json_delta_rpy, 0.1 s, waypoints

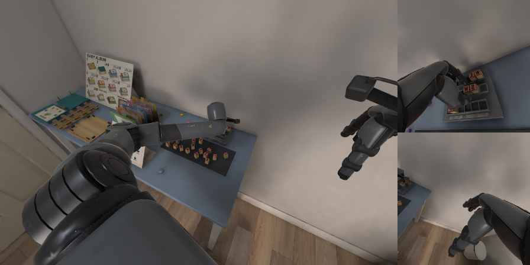R 440 -53 382, 0 0 -100, 100 0 0, 96, tips 17 -13 122, 29 106 123, 6 107 125, -18 107 121. L 631 353 42, 2 -2 -100, -86 -52 -1, 11, tips 17 -27 123, 25 -66 125, 6 -44 75, -13 -40 66. Camera 111 53 620, 53 45 -72, 65 -76 0

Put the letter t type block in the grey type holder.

{"right": {"position": {"x": 0.1, "y": 0.1, "z": 0.2}}, "left": {"position": {"x": 0.6, "y": 0.3, "z": 8.1}, "rotation": {"roll": 0.0, "pitch": 0.1, "yaw": 0.0}, "thumb": {"thumb_x": 0.1, "thumb_y": 0.4, "thumb_z": 0.1}, "index": {"index_x": -0.4, "index_y": 0.2, "index_z": 0.0}, "middle": {"middle_x": 0.0, "middle_y": -0.2, "middle_z": 0.0}, "ring": {"ring_x": -0.2, "ring_y": 0.0, "ring_z": 0.2}}}
